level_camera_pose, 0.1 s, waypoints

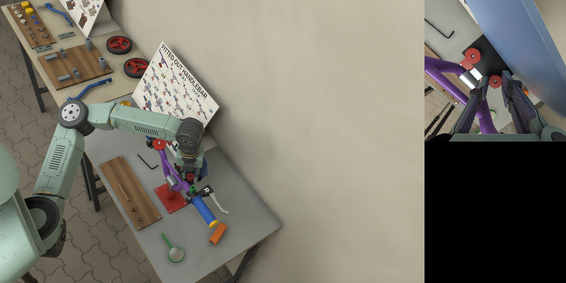R 75 1099 718, 10 99 6, 99 -9 -8, 26. Base. Camera 1263, 11 78 62, 99 -14 0
R519775430510599506599491492026 B500500500

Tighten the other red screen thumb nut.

R519775430509599506584496446023
